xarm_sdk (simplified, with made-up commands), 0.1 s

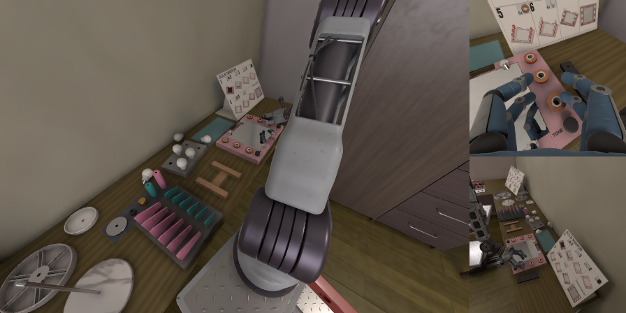R 706 -570 81, 79 -23 -57, -27 -96 1, 43, tips 18 -30 147, 18 30 147, -18 29 146, -18 -29 146. Base. Camera 296 132 571, 49 -50 -72, -71 -70 0
arm.set_servo_cartesian([706.5, -569.6, 81.2, 178.5, -55.5, -14.6])
arm.set_gripper_position(291)
arm.move_thumb(18.4, -29.6, 146.7)
arm.move_index(18.4, 29.5, 146.6)
arm.move_middle(-18.4, 28.8, 146.1)
arm.move_ring(-18.4, -29.3, 146.4)
base.move(0.0, 0.0, 0.0)

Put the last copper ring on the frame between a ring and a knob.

arm.set_servo_cartesian([731.6, -510.9, 86.9, 174.7, -49.6, -2.0])
arm.move_index(18.4, 29.5, 146.5)
arm.move_middle(-18.4, 29.1, 146.1)
arm.move_ring(-18.4, -29.2, 146.4)
base.move(0.1, 0.0, 0.0)
